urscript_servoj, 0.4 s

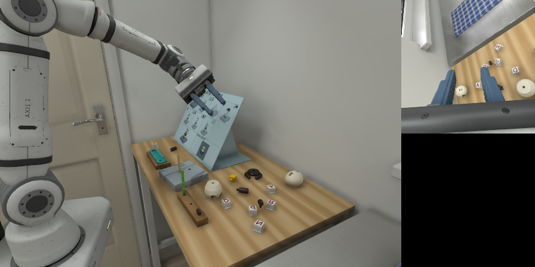R joints -36 7 107 -57 75 -25, 526 114 285, 50 -65 -58, -81 -10 -58, 36. Torso joints 427. Camera 408 -517 430, 11 94 -33, 99 -13 -5
servoj([-0.6288, 0.1207, 1.8656, -1.0019, 1.3176, -0.4423])
rq_move(171)
set_torso([0.427])

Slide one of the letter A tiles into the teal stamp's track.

servoj([-0.4945, 0.3168, 1.6156, -0.7251, 1.4989, -0.2639])
